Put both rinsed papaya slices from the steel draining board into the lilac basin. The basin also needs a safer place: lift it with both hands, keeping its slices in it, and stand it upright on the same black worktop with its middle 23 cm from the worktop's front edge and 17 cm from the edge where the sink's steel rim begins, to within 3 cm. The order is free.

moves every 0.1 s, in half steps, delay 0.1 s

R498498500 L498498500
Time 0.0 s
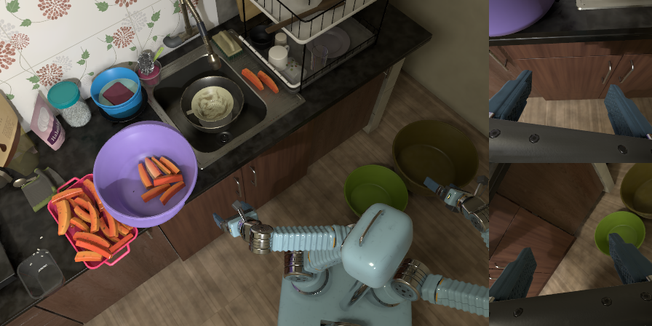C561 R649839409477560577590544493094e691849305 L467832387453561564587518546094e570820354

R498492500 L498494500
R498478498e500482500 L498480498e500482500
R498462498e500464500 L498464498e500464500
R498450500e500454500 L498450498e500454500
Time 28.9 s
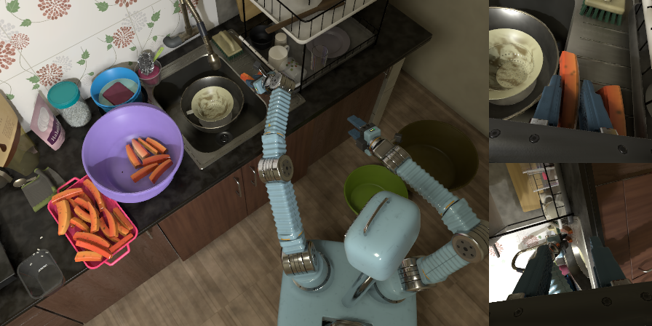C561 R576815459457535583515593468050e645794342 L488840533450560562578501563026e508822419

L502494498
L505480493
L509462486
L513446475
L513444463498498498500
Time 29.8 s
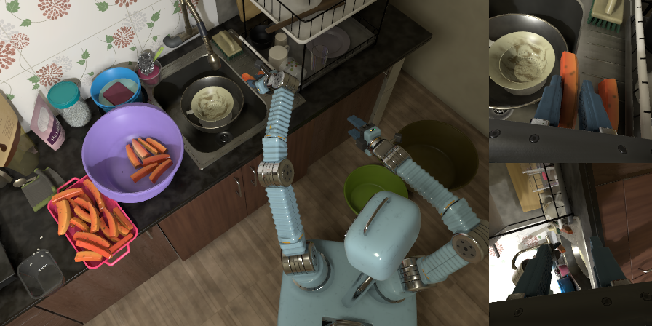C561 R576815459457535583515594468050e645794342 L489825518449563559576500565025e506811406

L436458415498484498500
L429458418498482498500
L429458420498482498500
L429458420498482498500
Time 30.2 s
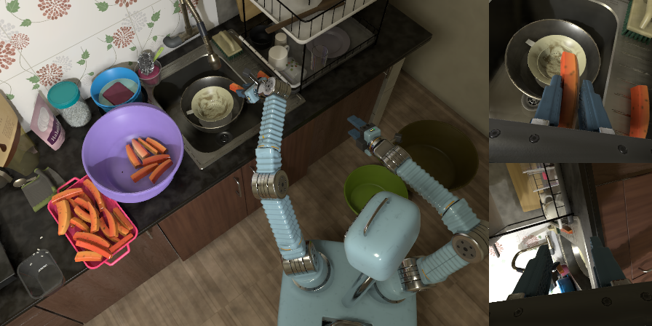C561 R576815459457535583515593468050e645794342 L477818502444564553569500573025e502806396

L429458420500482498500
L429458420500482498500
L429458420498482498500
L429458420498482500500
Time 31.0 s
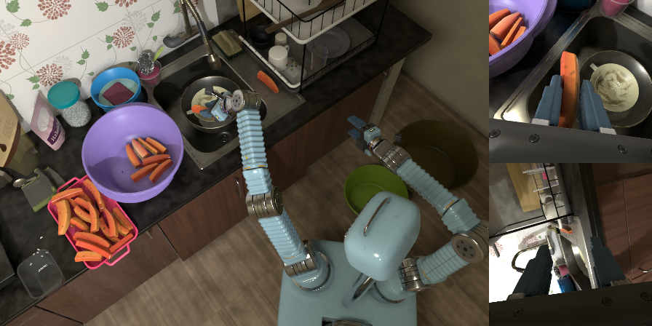C561 R576815459457535583515593468050e645794342 L443802468433566535547500588025e497800378

L408478437501484506500
L407484445501486506500
L402486448504488507500
L400490451504488507500
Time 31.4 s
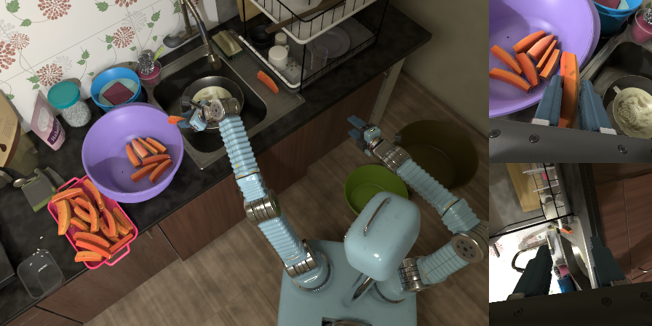C561 R576815459457535583515593468050e645794342 L423798456428563528537501593025e495801376

L401496453504488507500
L402506456503488505500
L409528465500490500500
L420554475499492494500
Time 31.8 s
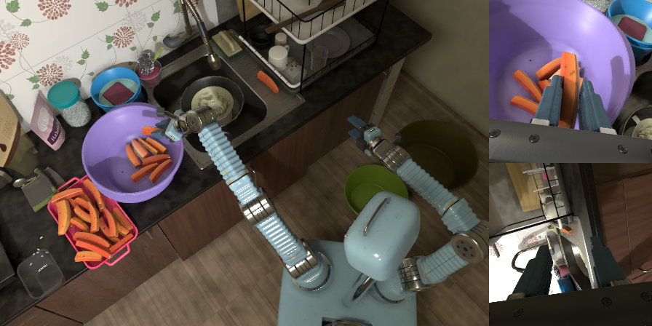C561 R576815459457535583515593468050e645794342 L402799446423560523529500596025e490804379

L439578492496496489500
L457590500495498485500
L469588506497500484500
L475572505498500490500
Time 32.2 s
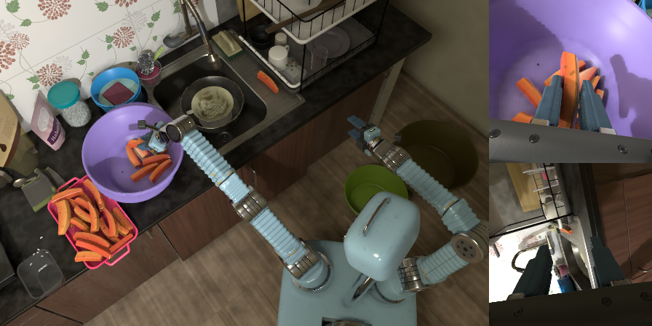C561 R576815459457535583515593468050e645794342 L390815445428567519526500596025e485808382

L480554504499500494500
L484540503
L486532503
L488526502
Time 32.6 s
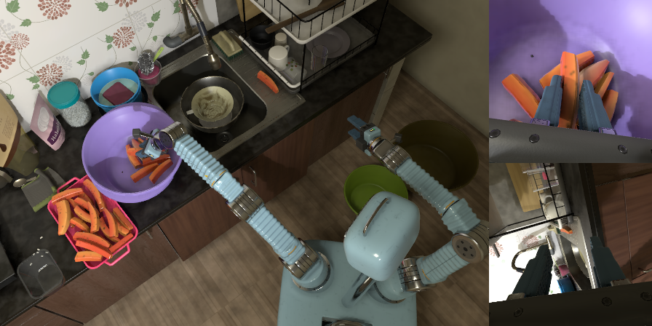C561 R576815459457536583515593468050e645794342 L385829446432571519526500596025e482810384

L494514499
hold
hold
hold
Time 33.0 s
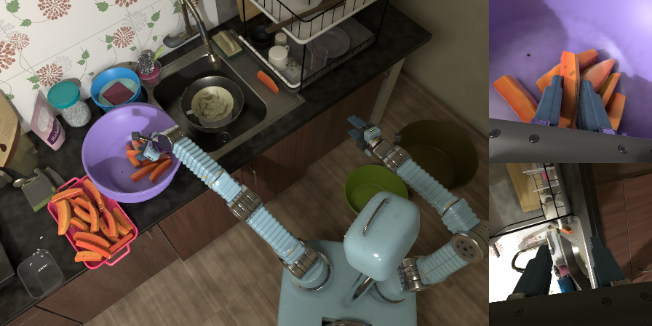C561 R576815459457536583515593468050e645794342 L384832446432571519526500596025e481811384

hold
L504496499
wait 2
L502494498
hold
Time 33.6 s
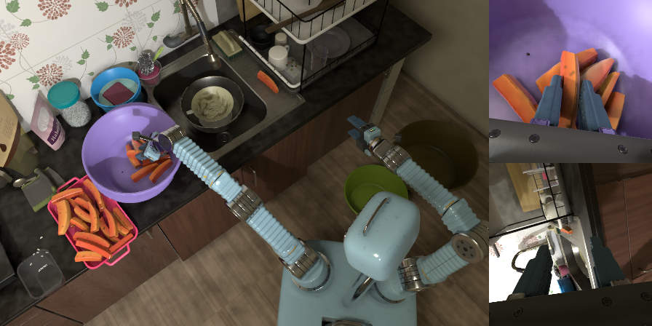C561 R576815459457536583515593468050e645794342 L384832446432571519526500596025e482810384

hold
L502496498500500500515
hold
hold
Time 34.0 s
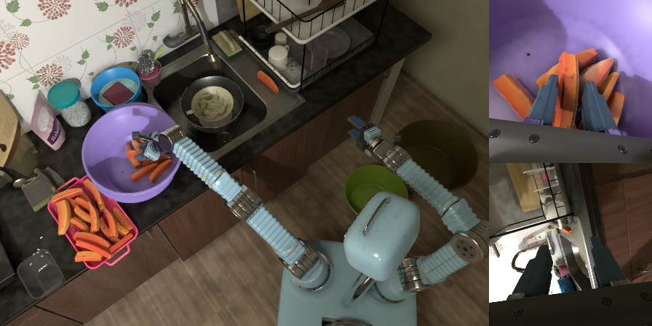C561 R576815459457536583515593468050e645794342 L384832446432571519526500596040e482810384

hold
L507482496
L517458495
L527430493501502504500
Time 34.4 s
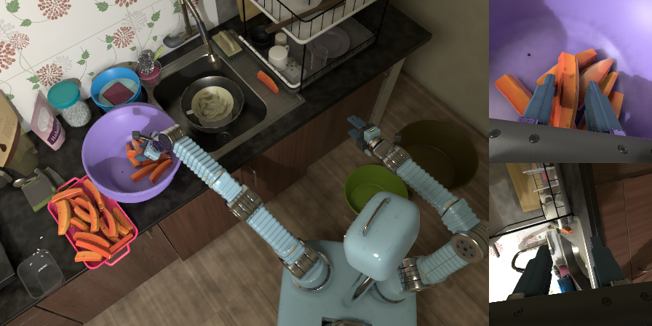C561 R576815459457536583515593468050e645794342 L385829446432571519526500596040e482810384

L535406491502502510500
L541392490503500516500
L545388493505500517500
L558404503505504515500
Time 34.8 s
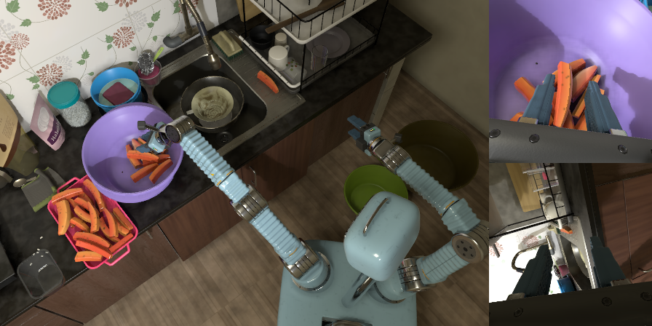C561 R576815459457535583515593468050e645794342 L392811445426565520527501596040e486807382

L578426515504506509500
L595456528501508504500
L606480540497512496500
L607496544496512493500
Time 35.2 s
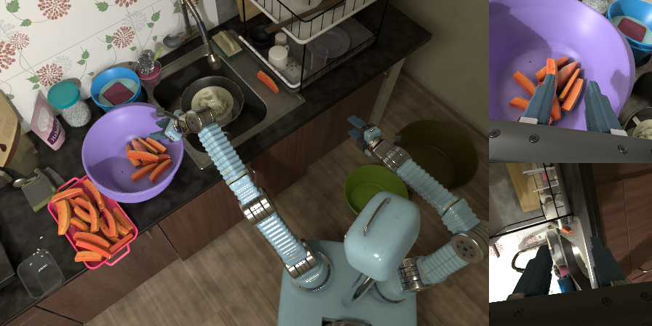C561 R576815459457536583515593468050e645794342 L412798451425561526533501594040e494801377

L609502547498512492500
L610506551498514492500
L606510552498516490500
L603514555500516490500
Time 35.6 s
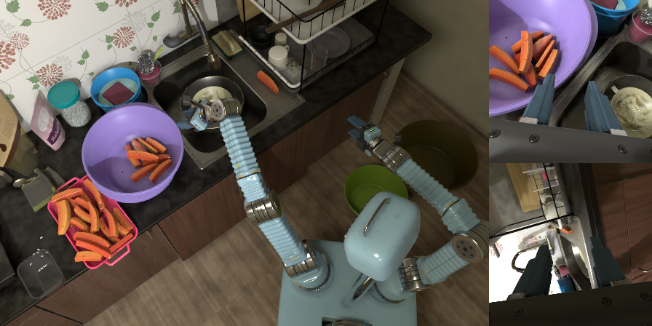C561 R576815459457536583515593468050e645794342 L435799461431565533543500590040e497800376

L602516559500516492500
L600520564502518491500
L597524566504518489500
L595526569504518489500
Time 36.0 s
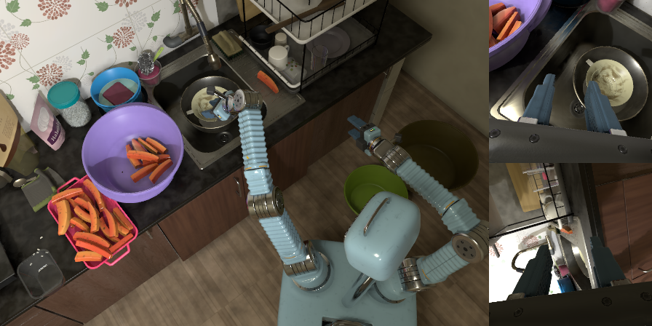C561 R576815459457536583515593468050e645794342 L456804475440568542553495585040e499800380

L594528571504520491500e502510532
L592528571506520491500e500512533
L589528570508520490500
L592528571506520491500
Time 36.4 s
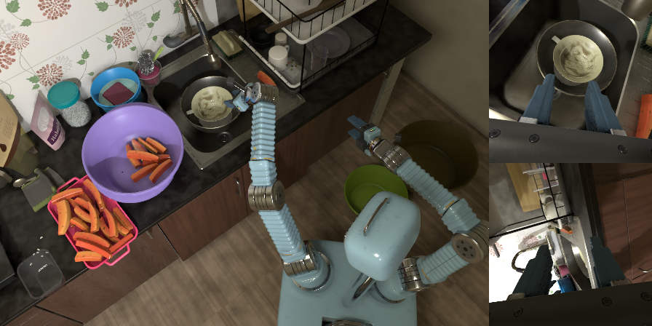C561 R576815459457536583515593468050e645794342 L475810491451570552564488576040e500802388

L591528569506520491500
L587528570507518493500
L581528569505516495500
L573532571503512495500
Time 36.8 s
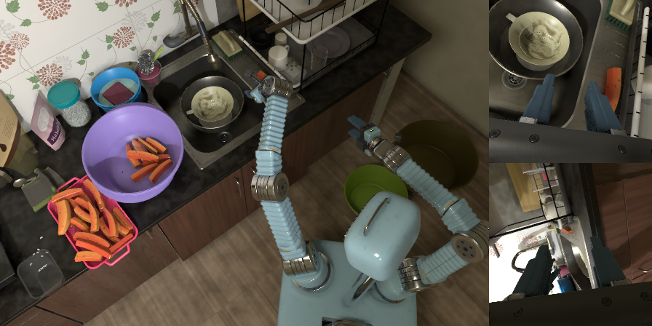C561 R576815459457536583515593468050e645794342 L493817506462571560572482567040e504806398

L563534571503508495500
L549530564
L537524552
L523514534
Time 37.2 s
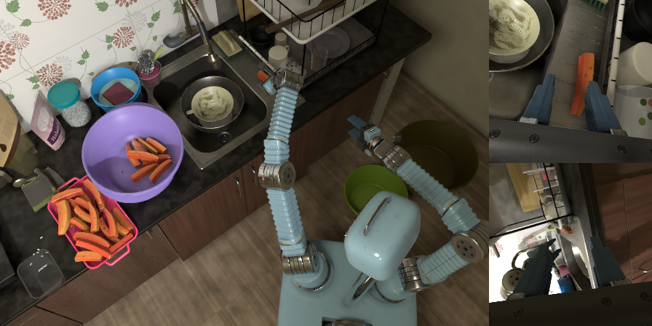C561 R576815459457536583515593468050e645794342 L504824520466571562574480564040e510813411

L511506514
hold
hold
hold
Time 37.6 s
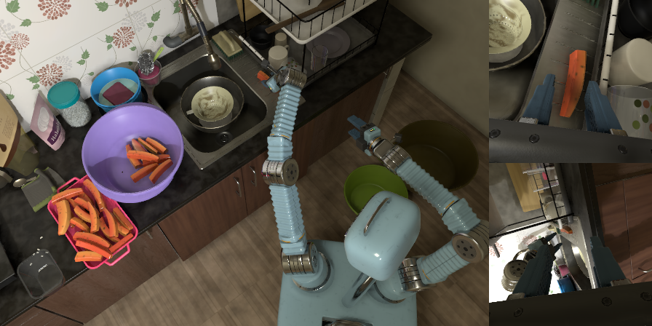C561 R576815459457535583515593468050e645794342 L505826522466571562574480564040e512815413

hold
hold
L500496498
hold
L500496498
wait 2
L497506515503506495500
L492518532504510489500
L490526541503510485500
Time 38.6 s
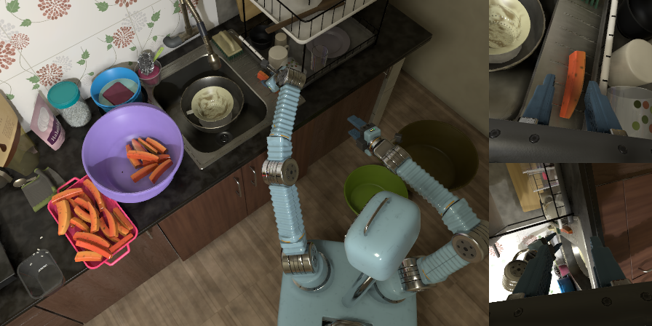C561 R576815459457535583515594468050e645794342 L505826523468571563575478563040e511815414

L493528538502510487500
L495526527503506493500
L497526517
L498522511
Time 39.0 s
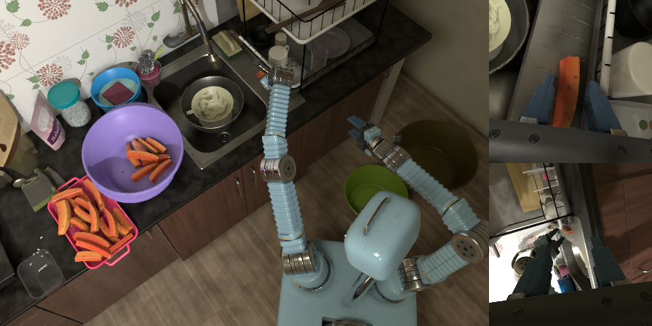C561 R576815459457536583515593468050e645794342 L503833532478572566577471557040e509822419

L497522507500500500500
L496512501497500505500
L493504493494500511500
L489500488491498518500
